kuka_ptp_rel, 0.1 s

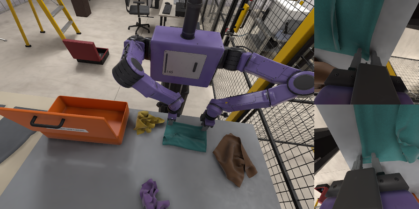R joints 108 -3 46 125 -89 -51 51, 239 -11 863, 0 0 -100, 100 -1 0, 30. L joints 111 46 23 143 -111 -57 28, 246 204 863, 0 0 -100, -100 0 0, 31. Torso joints 836. Base. Camera 748 -62 1657, -62 -5 -78, -14 99 4

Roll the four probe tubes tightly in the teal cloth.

R: PTP_REL {A1 -0.21, A2 -0.14, A3 -0.13, A4 -0.22, A5 -0.13, A6 0.04, A7 -0.46}
R: GRIP(19.7)
L: PTP_REL {A1 -0.16, A2 -0.02, A3 0.01, A4 -0.12, A5 -0.16, A6 0.08, A7 -0.01}
L: GRIP(19.7)
